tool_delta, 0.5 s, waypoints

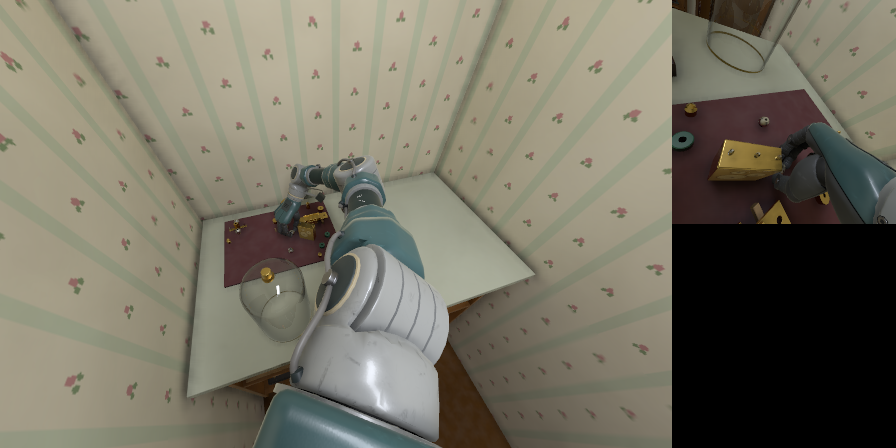R -171 670 546, 0 100 0, -67 0 -74, 12, tips 15 32 124, 24 61 126, 7 59 125, -10 40 63, -21 39 57. Base. Head -73 49. Camera 695, 0 75 66, 100 0 0

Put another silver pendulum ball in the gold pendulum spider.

R496504486500500500488t501509497i499495499m500497499r500500496l501501496 B500500500 E502500
